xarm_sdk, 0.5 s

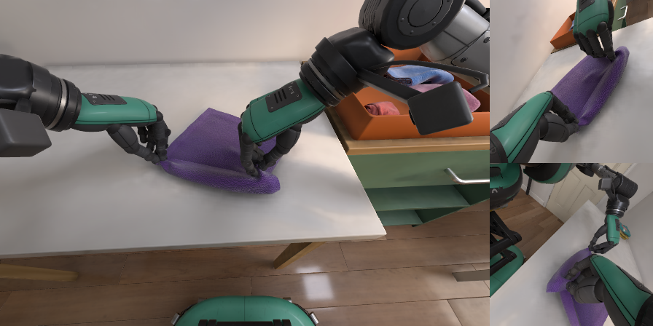R 416 -33 848, 0 -1 -100, -7 100 -1, 0, tips 16 50 122, 24 64 126, 4 45 122, -13 49 122, -27 52 110. L 449 161 835, -1 -1 -100, -76 64 0, 0, tips 15 -41 125, 20 -51 126, 4 -53 125, -13 -47 121, -28 -49 109. Base. Head 0 32. Camera 245 0 1086, 59 0 -80, 0 -100 0
right.set_servo_cartesian([416.1, -32.8, 848.4, -179.4, -0.3, -176.2])
right.set_gripper_position(0)
right.move_thumb(16.1, 50.2, 121.6)
right.move_index(23.5, 64.1, 126.4)
right.move_middle(4.4, 44.9, 122.5)
right.move_ring(-12.5, 49.4, 122.0)
right.move_little(-27.5, 51.6, 109.6)
left.set_servo_cartesian([449.3, 161.4, 834.6, -179.8, -0.7, -130.1])
left.set_gripper_position(0)
left.move_thumb(14.8, -40.7, 124.8)
left.move_index(20.5, -51.4, 125.9)
left.move_middle(4.0, -52.9, 125.0)
left.move_ring(-12.9, -46.8, 121.1)
left.move_little(-27.7, -49.3, 109.3)
base.move(0.0, 0.0, 0.0)
head.move(-0.1, 32.0)

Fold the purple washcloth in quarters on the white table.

right.set_servo_cartesian([416.2, -32.7, 853.0, -179.4, -0.3, -176.1])
right.set_gripper_position(404)
right.move_thumb(14.6, 14.7, 124.5)
right.move_index(20.2, 77.5, 125.1)
right.move_middle(4.7, 79.2, 125.0)
right.move_ring(-12.4, 74.6, 121.1)
right.move_little(-27.7, 74.8, 109.8)
left.set_servo_cartesian([447.8, 162.6, 837.9, -179.8, -0.7, -130.1])
left.set_gripper_position(355)
left.move_thumb(14.7, -18.7, 124.9)
left.move_index(20.4, -74.8, 124.8)
left.move_middle(3.7, -74.0, 125.4)
left.move_ring(-12.6, -69.9, 121.1)
left.move_little(-28.1, -72.5, 109.5)
